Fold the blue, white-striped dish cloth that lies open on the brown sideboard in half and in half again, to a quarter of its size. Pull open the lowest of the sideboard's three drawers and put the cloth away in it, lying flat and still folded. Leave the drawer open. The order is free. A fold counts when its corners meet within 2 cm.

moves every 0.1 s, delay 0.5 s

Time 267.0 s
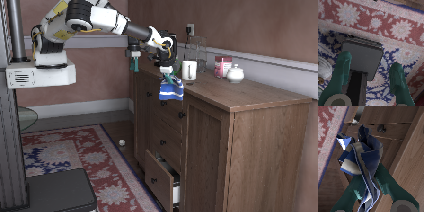C516 R515565564518587547532450580003e436501509 L468566638500600500540500408056e402474637

hold
hold
hold
hold
hold
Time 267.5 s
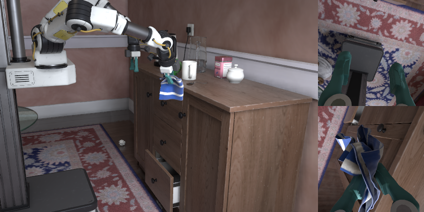C516 R515565564518586547532450580003e436501509 L468566638500600500540500408056e402474637

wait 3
R499501501 L499501500
R499503501 L499504500
R499506501e500504501 L499507500e498504500
R499510500e500508501 L499511501e497508500
R499514500e499512501 L499514501e497512500
R499517500e499514501 L499517501e497515500
R499521501e500519501 L499521500e497519500
R499523501e500521501 L499524500e498521500
R499526500e500522501 L499526500e499521500
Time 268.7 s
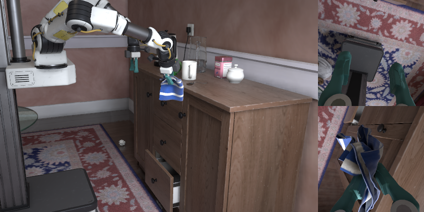C516 R515568564518587547532450580003e436503509 L468569638500600500540500408056e402476637

R499528500e501522501 L499528501e500522500
R499525500e500521501 L499525501e499521500
R498523501e500520501 L499524500e498521500
R498522501e499520501 L499522500e497520500
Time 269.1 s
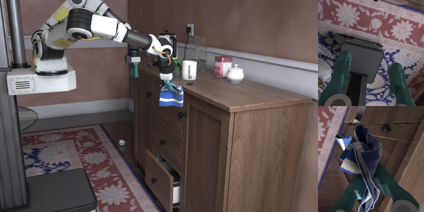C516 R515575564518587547532450580003e436511509 L468576638500600500540500408056e402484637

R499523500e500520501 L498523500e498520500
R499521500e500519501 L499522501e497519500
R499521500e500519501 L499522501e498519500
R499521501e500519501 L499521501e498519500
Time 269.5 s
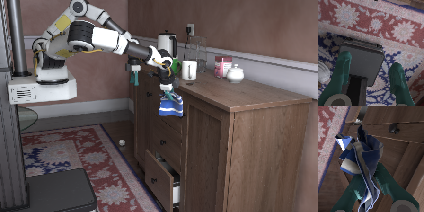C516 R515585564518586547532450580003e436521509 L468586638500600500540500408056e402494637

R499521500e500519501 L499521500e497519500
R499522500e500520501 L499523500e498520500
R499522500e500519501 L499522500e498520500
R499522501e500519501 L499522500e498520500
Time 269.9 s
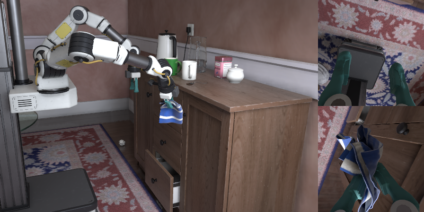C516 R515595564518587547532450580003e436530509 L468596638500600500540500408056e402503637

R499522501e500520501 L499523500e498520500
R499522501e500520501 L499523501e498520500
R499522500e500520501 L499523501e498520500
R499521500e499519501 L499521500e497520500
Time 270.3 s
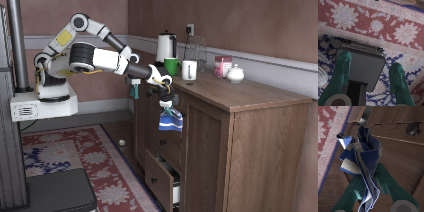C516 R515603564518587547532450580003e436539509 L468604638500600500540500408056e402511637

R499522500e499520501 L499523500e498521500
R499524500e500521501 L499525500e498521500
R499524500e500521501 L500524501e498521500
R499523500e500521501 L500523500e498520500
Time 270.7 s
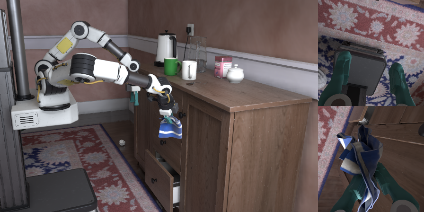C516 R515612564518586547532450580003e436548509 L468613638500600500540500408056e402520637

R499521501e500520501 L499522500e497519500
R499522501e500520501 L499523500e498520500
R499523500e500520501 L499523501e498520500
R499522500e500519501 L499522501e497520500
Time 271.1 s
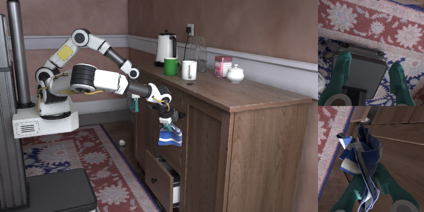C516 R515623564518587547532450580003e436557509 L468623638500600500540500408056e402530637

R499522500e500520501 L499523500e497520500
R499522500e500520501 L499522500e497520500
R500523500e500521501 L499523500e498520500
R500523500e500520501 L500523501e498520500
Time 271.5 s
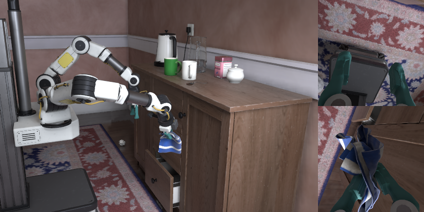C516 R515630564518587547532450580003e436566509 L468631638500600500540500408056e402539637

R499522501e500519501 L500522500e498520500
R499522501e499520501 L499522500e497520500
R499522500e499521501 L499523500e497520500
R499523500e500521501 L499524501e498521500
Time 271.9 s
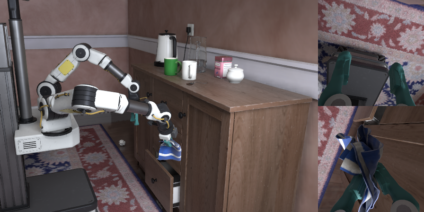C516 R515641564518587547532450580003e436575509 L468641638500600500540500408056e402548637

R499521500e499519501 L500522501e497520500
R500517500e499518501 L499518500e496518500
R500513500e499514501 L499513500e495514500
R499510500e499509501 L499510500e497509500
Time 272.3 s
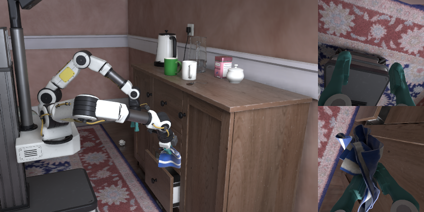C516 R515649564518587547532450580003e436584509 L468649638500600500540500408056e402557637

R499506501e500504501 L500507500e498504500
hold
hold
hold
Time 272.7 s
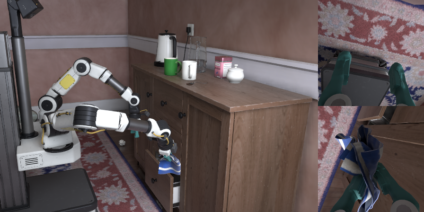C516 R515656564518587547532450580003e436593509 L468657638500600500540500408056e402565637

hold
hold
R499501500
L500506501500500498500
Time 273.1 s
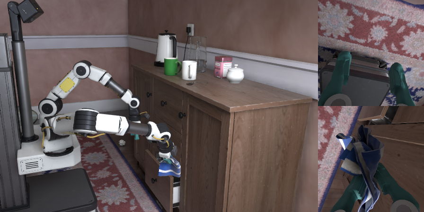C516 R515658564518587547532450580003e436594509 L468659638500600500540500408056e402567637

L502517502501500496500
L505530502503500494500
L507542502504500491500
L508549503504500489500
L509552504504499488500
L510552503505500487500
L509552503505500487500
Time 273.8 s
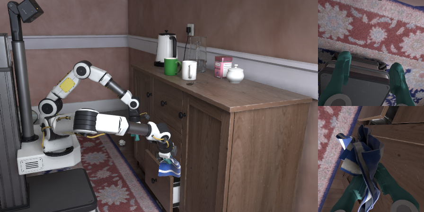C516 R515658564518587547532450580003e436594509 L469663638503600501540500408056e404569637

L509551503505500488500
L510552503505500488500
L510552503505500487500
L509552503505500487500
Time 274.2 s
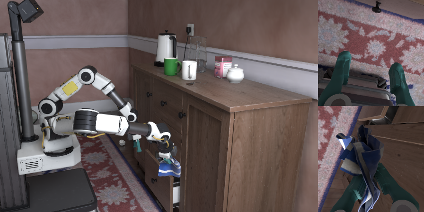C516 R515658564518587547532450580003e436594509 L473686640519598508541500409056e411578633

L508547503504500488500
L507536502503500491500
L504523501502500494500
L502511500
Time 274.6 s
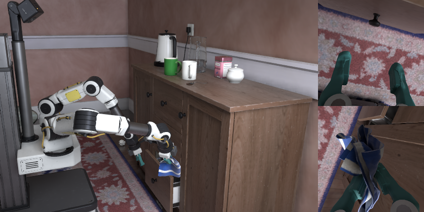C516 R515658564519587547532450580003e436594509 L477707641534593515541500409056e418594625

L501503500501500498500
hold
hold
hold
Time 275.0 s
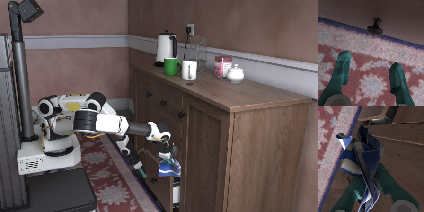C516 R515659564518587547532450580003e436594509 L480721642544588519541500409056e420610617

hold
hold
L501502500
hold
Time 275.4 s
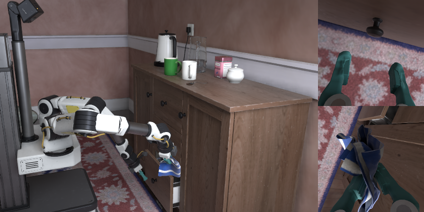C516 R515659564518586547532450580003e436594509 L480722642546586520541500409056e420611616

L500501500
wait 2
L505505502
L511510504
L516515507
L519518509500501501500
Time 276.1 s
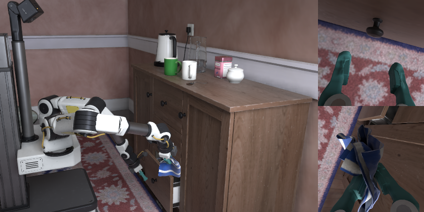C516 R515659564518586547532450580003e436594509 L480722642546586520541500409056e420612616

L521521511
L521520510
L517517507
L512512505
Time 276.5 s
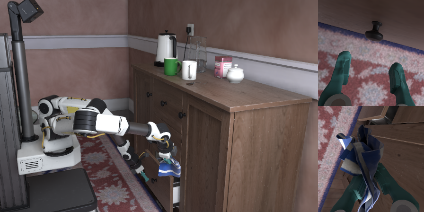C516 R515659564518587547532450580003e436594509 L485727644546587520541500409056e421616618

L507507502
hold
hold
L500500500
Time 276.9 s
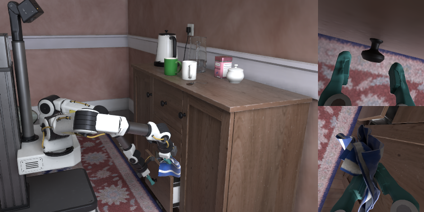C516 R515659564518587547532450580003e436594509 L492733647545587520540500408056e422628626

hold
hold
L500501500500500500460
L500501500500500500460
L500501500500500500460
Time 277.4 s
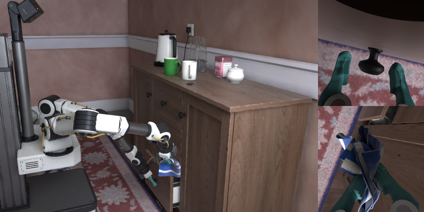C516 R515659564518586547532450580003e436594509 L494735648545587520540500408056e421631627

hold
L501501500500500499460
L501501500500500499490
L501501500500500500490
L501501500500500500490
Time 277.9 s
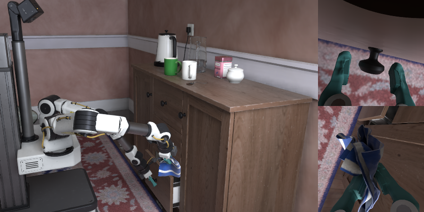C516 R515659564518587547532450580003e436594509 L493735648545587520540500408033e421631627

hold
hold
hold
hold
hold
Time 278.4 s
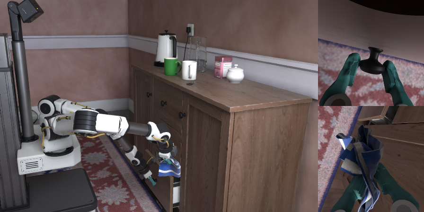C516 R515659564518586547532450580003e436594509 L493735648545587520540500408031e421631627

L491501496499500500500
L480501492
L466501486499500501500
L459501483499500503500
L455501481
L455501481499499503500
L455501481
L455502481499500503500
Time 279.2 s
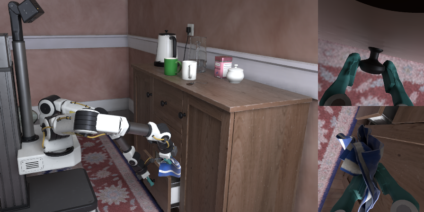C516 R515659564518587547532450580003e436594509 L487735645546587519540499408031e421626622

L455502481
L456502481499500503500
L464502485
L474502489
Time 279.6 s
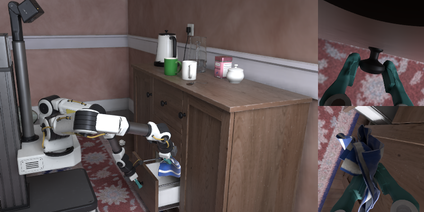C516 R515659564518587547532450580003e436594509 L467735636544588518540499408032e419619612

L486502494
L493502497
hold
hold
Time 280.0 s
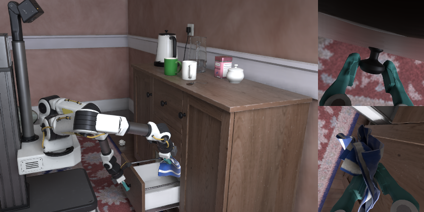C516 R515658564518586547532450580003e436594509 L453735630542589518540499408032e414616603

L500501500500500500500
hold
hold
hold
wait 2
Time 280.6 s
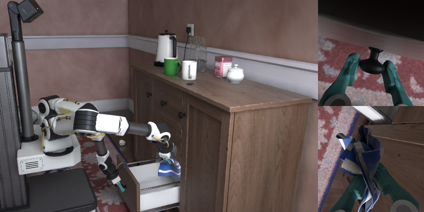C516 R515659564518587547532450580003e436594509 L450735629542589518540499408032e413616601

hold
hold
L500501500500500500520
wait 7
L498489499498500505500
L495477500497500508500
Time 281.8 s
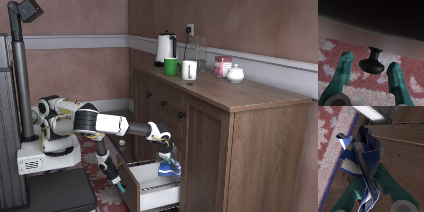C516 R515659564518587547532450580003e436594509 L450735629541589518540499408052e413616601

L491467509497500508500
R499501502499499500500 L487465522498500507500
R496503511500497500500e501493505 L483468534498500505500
R491505523501495499500e504490509 L480473542
R486508536501493499500e507493511 L478475546
